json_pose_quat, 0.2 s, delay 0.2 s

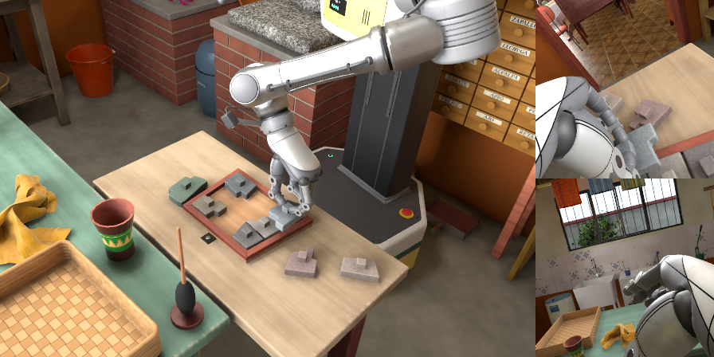R 512 -101 1009, 42 75 -51, 89 -23 39, 104, tips 9 -10 133, 25 112 135, 7 113 135, -11 113 131. L 598 364 750, 13 3 -99, 22 -98 0, 1, tips 18 -39 122, 19 -65 123, 7 -48 68, -11 -46 60. Camera 1040 878 1365, -47 -62 -63, -81 58 4
{"right": {"position": [0.512, -0.101, 1.009], "rotation": [0.145, -0.628, -0.603, -0.471], "gripper": 0.104, "thumb": [0.009, -0.010, 0.133], "index": [0.025, 0.112, 0.135], "middle": [0.007, 0.113, 0.135], "ring": [-0.011, 0.113, 0.131]}, "left": {"position": [0.598, 0.364, 0.750], "rotation": [0.006, -0.992, -0.110, -0.065], "gripper": 0.001, "thumb": [0.018, -0.039, 0.122], "index": [0.019, -0.065, 0.123], "middle": [0.007, -0.048, 0.068], "ring": [-0.011, -0.046, 0.060]}}

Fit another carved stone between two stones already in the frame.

{"left": {"position": [0.614, 0.350, 0.751], "rotation": [-0.003, -0.997, 0.043, -0.067], "gripper": 0.000, "thumb": [0.019, -0.052, 0.117], "index": [0.021, -0.052, 0.117], "middle": [0.007, -0.048, 0.069], "ring": [-0.011, -0.046, 0.061]}}
